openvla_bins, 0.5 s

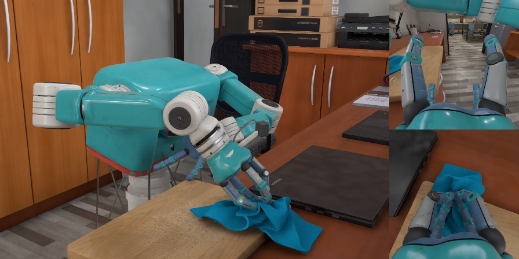R 125 130 802, 66 75 6, -67 61 -42, 2, tips 0 -7 121, 7 0 122, 0 8 122, -8 0 121. L -48 49 1011, -64 19 -75, -54 -80 26, 126, tips 0 73 123, 73 0 123, 0 -73 123, -73 0 123. Camera 399, 0 -96 -27

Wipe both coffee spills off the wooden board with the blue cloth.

131 113 180 128 127 128 0 128 128 128 128 128 128 128 128 128 128 128 128 128 128 128 128 128 128 255 128 128 128 128 128 128 128 128 128 128 128 128
